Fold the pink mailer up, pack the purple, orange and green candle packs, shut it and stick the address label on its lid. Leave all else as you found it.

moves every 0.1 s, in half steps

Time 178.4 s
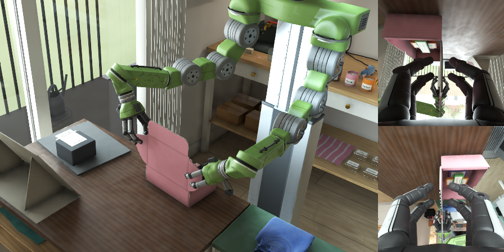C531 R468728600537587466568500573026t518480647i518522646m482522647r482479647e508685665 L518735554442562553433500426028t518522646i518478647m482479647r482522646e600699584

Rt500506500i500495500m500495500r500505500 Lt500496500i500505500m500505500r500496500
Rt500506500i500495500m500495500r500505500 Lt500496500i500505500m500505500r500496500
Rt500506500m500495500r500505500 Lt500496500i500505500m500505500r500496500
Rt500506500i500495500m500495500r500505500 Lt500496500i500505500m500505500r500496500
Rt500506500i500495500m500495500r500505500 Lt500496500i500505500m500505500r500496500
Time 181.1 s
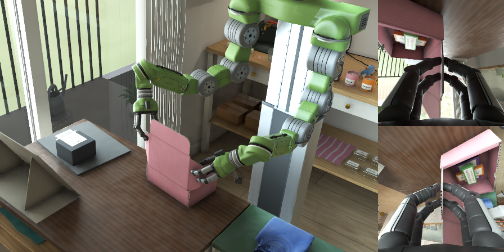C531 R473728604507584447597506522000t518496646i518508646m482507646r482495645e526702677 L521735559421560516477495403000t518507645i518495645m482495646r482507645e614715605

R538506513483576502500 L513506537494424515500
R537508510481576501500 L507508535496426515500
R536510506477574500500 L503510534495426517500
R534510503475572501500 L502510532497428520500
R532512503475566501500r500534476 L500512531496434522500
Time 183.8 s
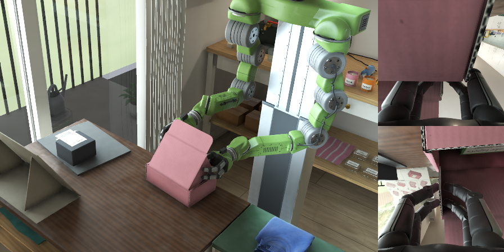C531 R490740613435533431572497431008t518489646i518513645m482513646r482490645e575727718 L525745575435495424576502435000t518507645i518495645m482495646r482507646e641736637

Rt500487500i500506501m500506501r500490501
Rt500495501r500496501
Rt500501500
Rt500503500 L500500500499500502500
hold
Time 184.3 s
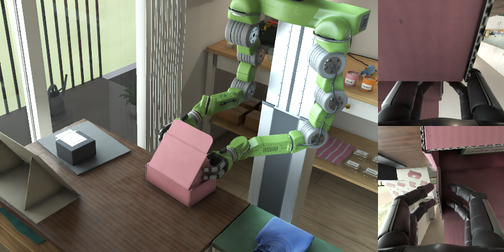C531 R490740613435533431572497431023t518480646i518519646m482519647r482481647e575727718 L525745575435495424576502435000t518507645i518495645m482495646r482507646e641736637

hold
R503502503499500504500
R508508508496498505500
R514514516491498510500
R520520526488498513500
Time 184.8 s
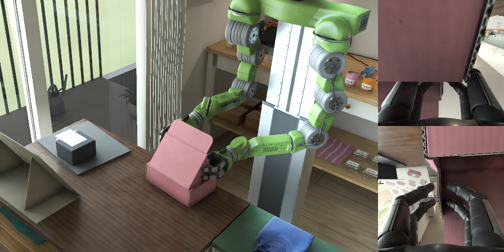C531 R492741614435528430573498432022t518481646i518519646m482519647r482481647e577727721 L525745575435495424576502435000t518507645i518495645m482495646r482507646e641736637

R523522529488500515500
R524524534488502515500
R521522537494508507500
R511516544505518495500t500499500i500501500m500501500r500499500
R484504550517528484500t500494500i500507500m500507500r500493500
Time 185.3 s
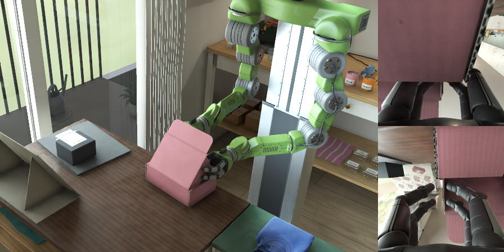C531 R497746624429520432569499428023t518481646i518519646m482519647r482481647e582728731 L525745575435495424576502435000t518507645i518495645m482495646r482507646e640736637

R457498552525534476500t500488500i500512500m500513500r500488500
R432490544531530469500t500485500i500515500m500515500r500485500
R415480529534518466500
R411462500537500463500i500507500
R418444475541482457500m500503500
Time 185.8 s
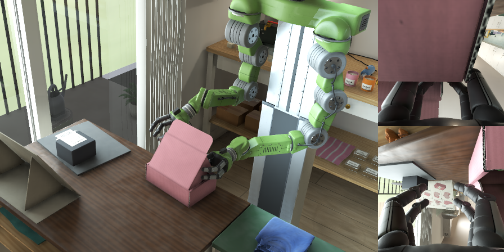C531 R479744633428554456555505417054t518465646i518534646m482534647r482466647e575728715 L525745575435495424576502435000t518507645i518495645m482495646r482507646e640736637

R440428461543464458500
R466424458541450464500e365448388
R495426464537438473500e382442416
R520430472532430480500e411434440 Le500502500
R537436479528426483500
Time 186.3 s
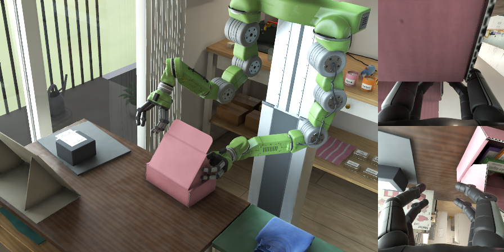C531 R473727623467584457588510453055t518464646i518535646m482535647r482465647e545715689 L525745575435495424576502435000t518507645i518495645m482495646r482507646e640735637

R543438479527424485500
R544442475527426487500 Li501535475r500462472
R546448467526428488500 L502500501
R553458457523434498500
R562472440520440510500
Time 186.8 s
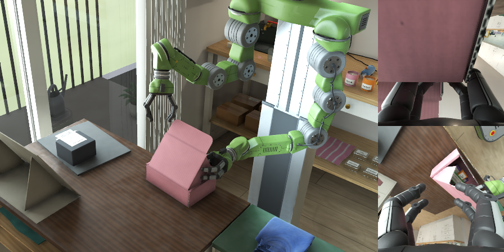C531 R485713616501595468598505518055t518464646i518535646m482535647r482465647e535694678 L525745575435495424576502435000t518507645i518495645m482495646r482507646e641736637

R572488426516446519500
R577496415513452527500e530492450
R580500412512456530500e540494451
R579502416510456530500e544496452
R570506432508462525500e539500463
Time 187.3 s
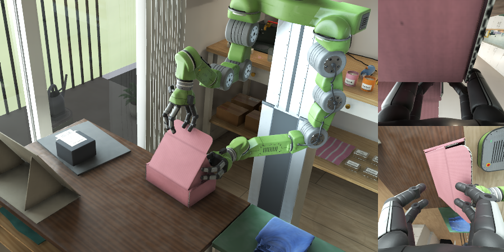C531 R502711597492597479580519557055t518464646i518535646m482535647r482465647e543690665 L525745575435495424576502435000t518507645i518495645m482495646r482507646e640735637

R558510456507472521500e535504478
R546516484505482512500
R535524510 L502500501500500500500
R527528522500498500500
R523532523
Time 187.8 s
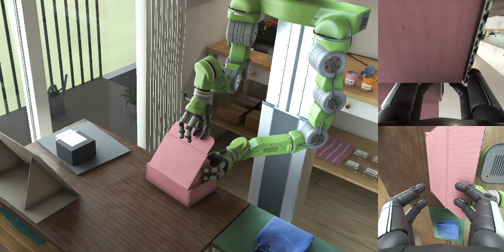C531 R515716591484597482565524572054t518464646i518534646m482534647r482465647e550693665 L525745575435495424576502435000t518507645i518495645m482495646r482507645e641735637

R518538519
R514544516
R509548511i500504501m500505500
R505548505i500505502m500506501
R501542502i500507502m500508501
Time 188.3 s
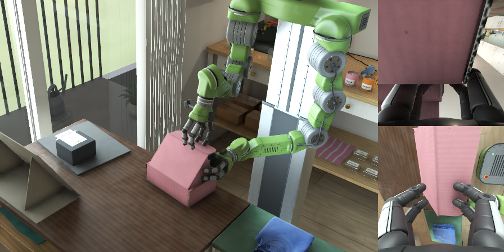C531 R518726594484597482565524572051t518464646i518531646m482533646r482465647e552700670 L525745575435494424576502435000t518507645i518495646m482495646r482507645e641735637

R500530500
R498518499i500507501m500501500
Ri500505501m500498500
R499504502
hold
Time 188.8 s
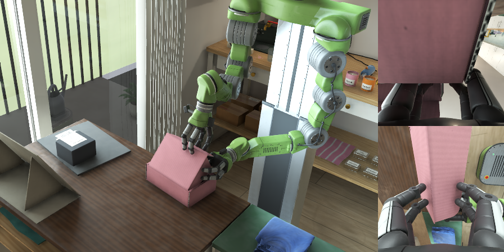C531 R518730593484597482565524572058t518464646i518538647m482537647r482465647e552702670 L525745575435495424576502435000t518507645i518495646m482495646r482507645e640735637

hold
Ri500500499m500499500 Lt500475485i501534476m501536474r501464474
Ri500499500 Lt500488494i500518491m500519490r500481490
Rm500499500 Lt500501500i500501500m500501500r500499500
Ri500498500m500499500 Li500499500m500499500r500501500
Ri500497500 Lt500501500i500498500m500499500r500501500
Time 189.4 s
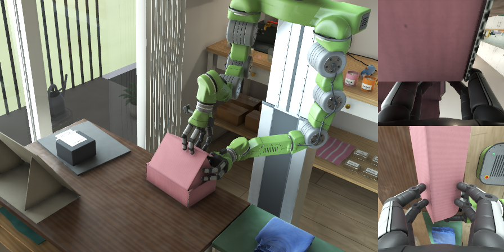C531 R518730593484597482565524572058t518464646i518538647m482535646r482465647e552702670 L525745575435495424576502435001t518511646i518494646m482493647r482510646e640735637

Lt500500499i500498499m500499499r500501499
Ri500496500 Lt500502499i500497499m500498499r500502499
Lt500508500i500489501m500487500r500508500
Ri500496499 Lt500510500i500489501m500488500r500509500
Ri500496499 Lt500507501i500491501m500491501r500507501
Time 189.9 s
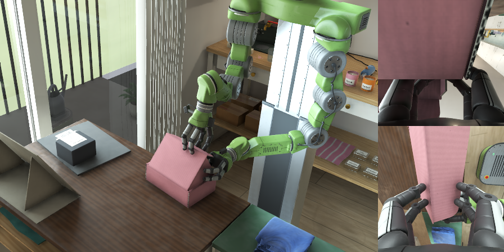C531 R518730594484597482565524572057t518464646i518537647m482535646r482465647e552702670 L525745575435495424576502435019t518520646i518484646m482483646r482517646e640735637

Ri500496499 Lt500501500
hold
Lt500498500
Rm500501500
Ri500497500
L505498505
Ri500496500 L511500511501500498500
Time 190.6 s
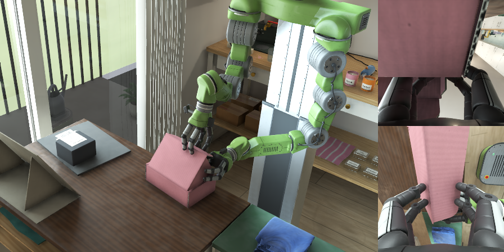C531 R518730594484597482565524572056t518464646i518536646m482536646r482464647e552702670 L526745575435495424576502435021t518519646i518482646m482481647r482519647e641735637

L519500520501498498500
L526500526501496498500
L531500531501496496500
L532500534501498496500
L535502532503498497500
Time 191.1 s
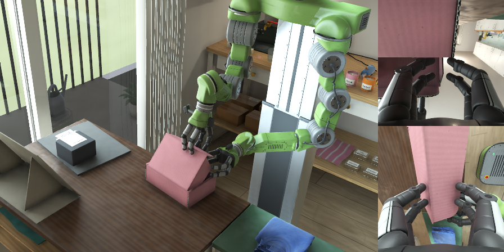C531 R518730594484597482565524572056t518464646i518536646m482536646r482464647e552702670 L533745583437498423577501437021t518519646i518481646m482481647r482519647e648734637

Ri500496500 L536500528504496495500
Ri500496500 L541500517506496493500
Ri500496500 L546500504511498491500t500501500i500499500m500499500
Ri500497500 L553500481519498484500t500504500i500496500m500496500r500504500
Ri500497501 L551498458524500480500
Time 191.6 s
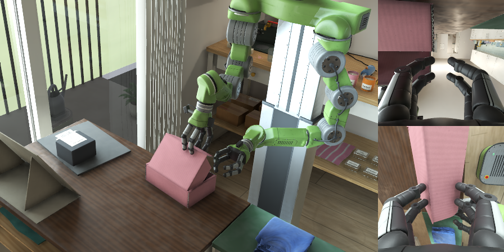C531 R518730594484597482565524572055t518464646i518535646m482536646r482464647e552702670 L545746583439513422579500438025t518521646i518480646m482479647r482521647e658731638

L540496445532502475500r500503500
Rr500500499 L527492441539504471500i500498500
L511488445541506470500
L496488455544512468500
L483490464548518470500
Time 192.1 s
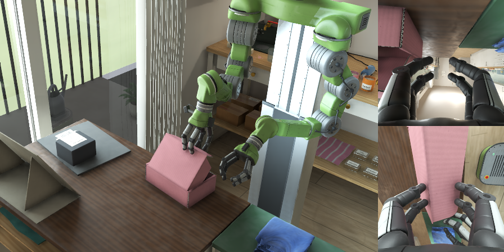C531 R518730594484597482565524572055t518464646i518535647m482536646r482464646e552702670 L549745569443554438575503434029t518523646i518477647m482477647r482523647e653726645

Rr500500501 L474492472555524472500
L467496476565528476500
Ri500498499 L462504486571532484500
L458512493574532495500
L459520499574530504500
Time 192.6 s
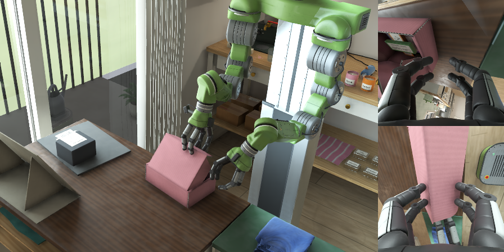C531 R518730593484597482565524572055t518464646i518535647m482536646r482464647e552702670 L540748565442582495558536427030t518523646i518477647m482477647r482523647e627720626

Ri500498500 L461522506571526507500
Ri500498500 L466526511562520507500
L471526517552514506500
L479526517538508504500
L486526515525504501500
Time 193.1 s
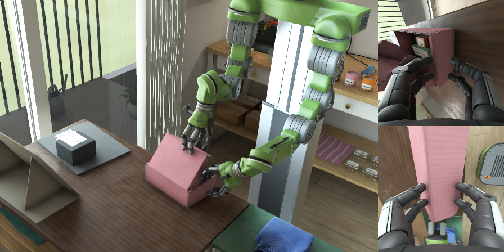C531 R518730593484597482565524572055t518464646i518535646m482536646r482464647e552702670 L532754569440570539545570444030t518523646i518477647m482477647r482523647e616713607

L493524511513500497500
L498522506507500498500
L501518504
L501518504501500496500
Li500504500
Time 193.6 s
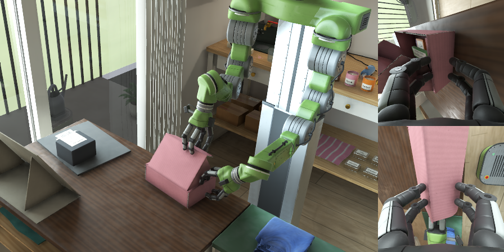C531 R518730594484597482565524572055t518464646i518535646m482536646r482464647e552702670 L532757569441568543546572448034t518523646i518472646m482475647r482523647e614713605

Ri500499500
Li500507500
Li500508500m500503499
Li500509500
R498504499501500498500 Li500510500
R496508499 Lm500503499
R495516496503500497500 Li500511499m500503499
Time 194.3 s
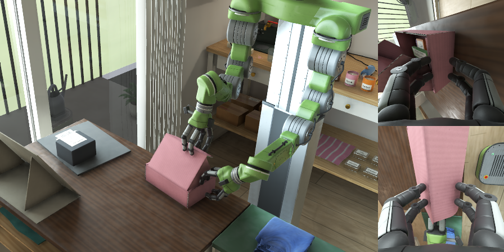C531 R518731593485597483565523572056t518464646i518536646m482536646r482464647e552702670 L532757569441568544546572448034t518523646i518473647m482476646r482523647e614712604

R491524493505500495500 Li500512499
R490530491506500493500r500501499 Lm500503500
R488532491m500499500 Li500513498
R489534493t500502500m500497500r500503499 Li500513498
R491538493499500502500t500506499i500492499m500492499r500508499 Li500514498
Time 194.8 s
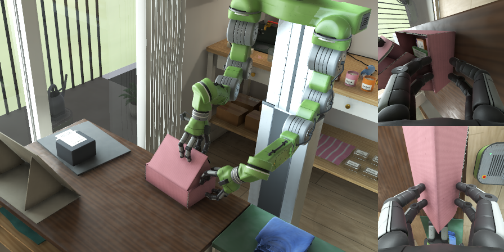C531 R516737591488598486566519573057t518463646i518536646m482535646r482463646e550703667 L532757569441568544546572448032t518523646i518474647m482477646r482523647e614712604

R496540499496500505500t500507499i500492499m500492499r500510499
R501546504492498506500r500509500 Li500514497
R504540507490500508500t500503500i500493499m500493499
R509536513492500508500t500499501i500495500m500495500r500502501 Li500515497
R510532515t500497501i500497500m500497500r500500501
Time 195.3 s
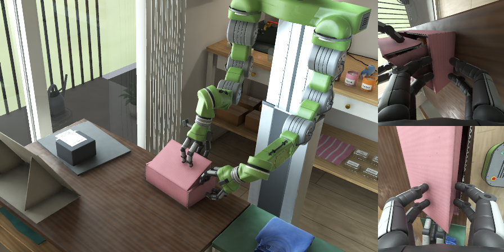C531 R517745592481596478564529571050t518469646i518534646m482533646r482468646e553711673 L532756570441568544546573448031t518523646i518475647m482478646r482523647e613712604

R510528515505500497500t500497501i500499500m500499500r500499501 Li500515497
R507524512510500492500t500498501i500499500m500499500 Lm500501500
R504516509511500491500t500499501i500499500m500499500r500501501
R502510507t500499500i500501500m500501500r500501500 Li500516496
R501506504505500497500t501500500i500499500m500501500r500502500 Lm500501500
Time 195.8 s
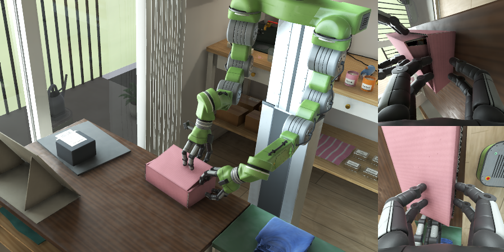C531 R519748594485597483565523572054t518465647i518534647m482534646r482463647e554711674 L532756569441568544546573449031t518523646i518475647m482478647r482523647e614712604

hold
Rt500501500 Lm500501500
Ri500501500 Li500517496m500499500
R501504504i500501500
R504506507
R507506512500500500500r500503500
R512508516t500501500
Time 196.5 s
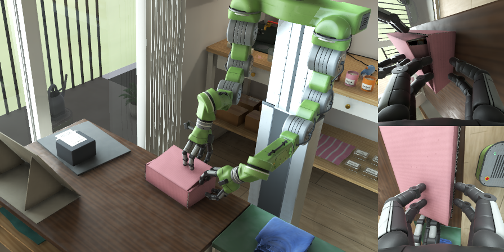C531 R520749595485597483565523572054t518464647i518534647m482534646r482461647e554711675 L532756569441568544546573449031t518523646i518475647m482477647r482523647e614712604

R514510518499500502500i500499500
R516512519 Li500518495
R514516516500500500500
R511518513
R508522510
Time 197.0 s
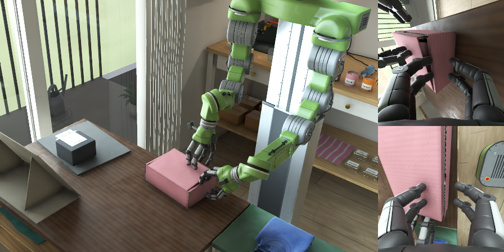C531 R523751599484597481565525572053t518464647i518534647m482534646r482462647e556714680 L531756570441568544546573449030t518523646i518476646m482477647r482523647e613712604

R506522508 Li500518496
R504520507i500501500
R503514505
R501510502 Li500519496
hold
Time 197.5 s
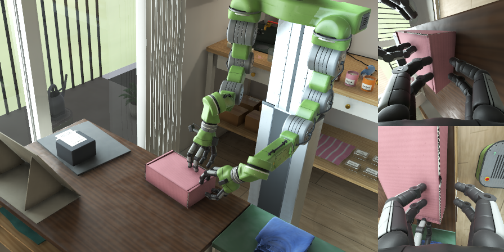C531 R524755600484597481565525572053t518465647i518534647m482534646r482462647e557715682 L532756570441568544546573449031t518523646i518476646m482477647r482523647e613712604

hold
L501512504
L501504504
L501490504
L501478502i500517495
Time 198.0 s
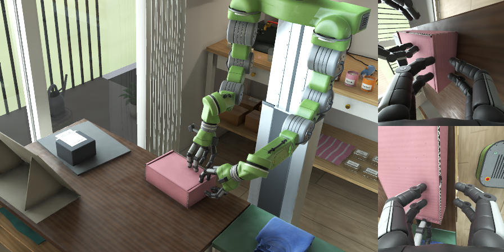C531 R524755600484597481565525572053t518466647i518534647m482534646r482463646e557715682 L531755570442569544546572448024t518523646i518483647m482477647r482523647e613712605

R501504502 L506464500495498496500i500513495
R501500504 L512454495493498496500i500508496
R498486506502502499500 L524454490491500493500i500490502
R493470504501508496500 L538460481492500490500i500485504
R474450505503522490500t500499500i500501500m500501500r500501500 L551466474491500487500i500486504
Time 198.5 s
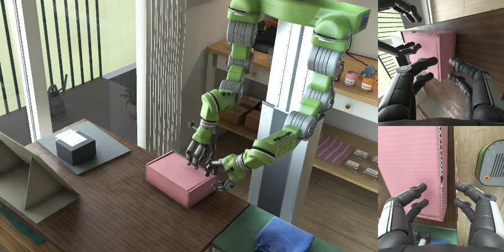C531 R523751600485597483568523569053t518465647i518534647m482534646r482465647e557714681 L538744566446575538551566445023t518523646i518483645m482477647r482523647e615708605

R454442508505536481500r500499500 L555474474489498487500i500491502
R433438509505550472500r500499500 L546480477491498489500
R425440508506556471500m500501500 L531488484494500492500
R437452510506548477500 L517494492
R457468507504534485500
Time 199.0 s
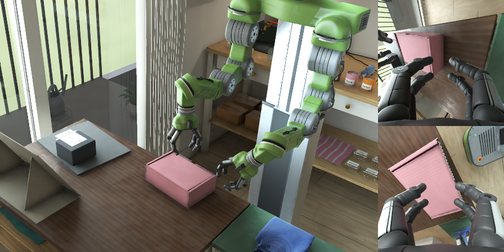C531 R507737602501600491594502535055t518465647i518535646m482535646r482465647e545698671 L546741561451580533556559442029t518523646i518477646m482477647r482523647e617705605

R480484505502516492500
hold
R503498505500500500500
R503500503
hold
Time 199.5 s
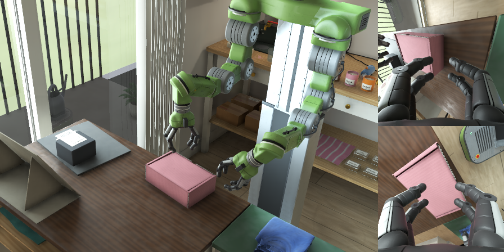C531 R506736602503600491595500531055t518465647i518535646m482535646r482465647e543695670 L547741562451580533556559441029t518523646i518477646m482477647r482523647e617705605

hold
R498502501 L498500501
R498502499 L498502501
hold
R501500502
hold
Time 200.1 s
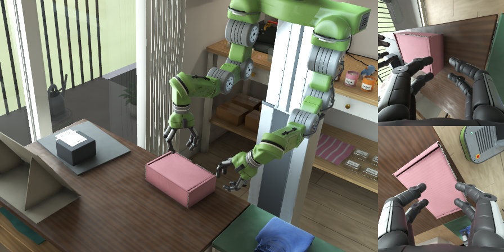C531 R505736602503600491595500531055t518465647i518535646m482535646r482465647e543696670 L546741562451580534556559441029t518523646i518477646m482477647r482523647e617705605

hold
R495500511500510500500t500504500i500496500m500496500r500504500 L515498500497500497500t500505500i500496500m500496500r500504500
R490500522502522501500t500505500i500495500m500491500r500509500 L532498496496500493500t500510500i500490500m500490500r500510500
R481498538504538499500t500505500m500495500r500505500 L556496491493500488500t500515500i500486500m500485500r500515500
R476498551504552499500t500505500i500495500m500495500r500505500 L575496485492500485500i500488500m500488500e517498505
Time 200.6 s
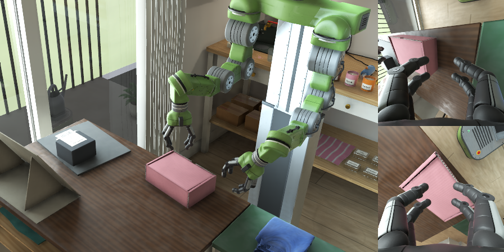C531 R502736607502600493599499511046t518470647i518531647m482529646r482471647e543695672 L554741560456584530559553439051t518534646i518467646m482467647r482533647e619705606

R471498560504562499500t500505500i500495500m500496500r500504500e499500527 L590496483491500481500e508502500
R468498564504566499500t500504500i500495500e498506524 L594496482489500478500
R468500564507566498500t500506498i500491498m500491498r500509498 L597496481489500478500
R469502562507566498500t500501500i500498500m500499500r500501500e495506519 L597498481489500478500
R469502560507564498500e493512517 L592498482491500479500
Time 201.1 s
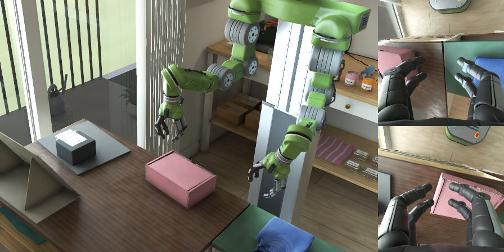C531 R493736623500600497588498453032t518476646i518523646m482523646r482477646e543696679 L579741554471593522568536436060t518538646i518462646m482462647r482538647e625703609

R470498556506558500500 L585498484491502479500
R478498544504544499500e495500511 L566498487492502483500
R488500530502530499500e494506507 L546500492495500488500
R494500515502514499500 L522498496
R498498508502504501500e497500497 L508498500e500488500
